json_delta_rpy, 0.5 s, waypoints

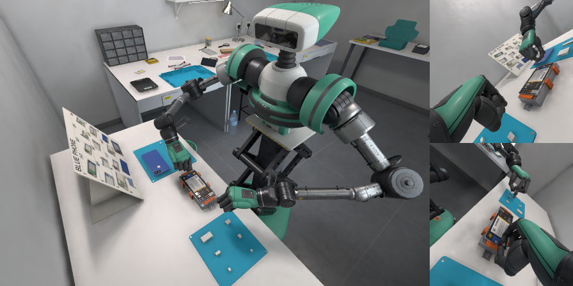R 460 -83 855, 0 5 -100, 0 100 5, 1, tips 18 34 106, 19 56 108, 6 44 65, -10 42 57, -22 41 52. L 447 159 878, 45 -36 -82, -63 52 -58, 0, tips 21 -44 80, 18 -45 123, 6 -44 74, -10 -40 66, -23 -39 60. Base. Camera 719 471 1527, -45 -60 -66, -81 59 2

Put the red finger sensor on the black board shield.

{"right": {"position": {"x": -0.3, "y": 113.2, "z": -5.7}, "rotation": {"roll": 0.2, "pitch": -0.2, "yaw": -0.1}, "grip": 0.00, "thumb": {"thumb_x": 0.5, "thumb_y": 3.4, "thumb_z": -1.7}, "index": {"index_x": 0.5, "index_y": -4.0, "index_z": -2.1}, "middle": {"middle_x": 0.0, "middle_y": 0.0, "middle_z": -0.1}, "ring": {"ring_x": 0.3, "ring_y": -0.1, "ring_z": 0.1}, "little": {"little_x": 0.6, "little_y": -0.6, "little_z": 0.6}}, "left": {"rotation": {"roll": -0.3, "pitch": 0.0, "yaw": -0.3}, "thumb": {"thumb_x": 0.1, "thumb_y": -0.7, "thumb_z": -0.2}, "index": {"index_x": -0.3, "index_y": -1.6, "index_z": 0.2}, "middle": {"middle_x": 0.0, "middle_y": 0.0, "middle_z": -0.1}, "ring": {"ring_x": -0.1, "ring_y": 0.0, "ring_z": 0.2}}, "base": {"forward": -0.1, "left": -0.2, "turn_left": 0.0}}
